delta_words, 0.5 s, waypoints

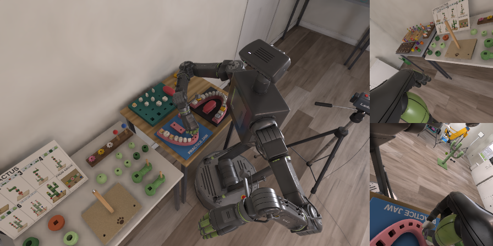R 55 1020 712, 1 100 0, 54 0 -84, 5, tips 15 31 124, 16 57 125, 7 45 64, -10 42 57, -22 42 52. L 121 797 184, 0 100 0, 98 0 18, 96, tips 15 12 123, 21 -106 124, 4 -106 125, -13 -107 122, -28 -104 102. Base. Camera 1124, 1 80 61, 100 -1 0

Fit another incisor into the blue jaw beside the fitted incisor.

R right 5 down 21 near 6 ccw 1 close 5t500506498i501493497m500500500r500500500l501499501 L up 1 away 1 tipaway 0 B500500500
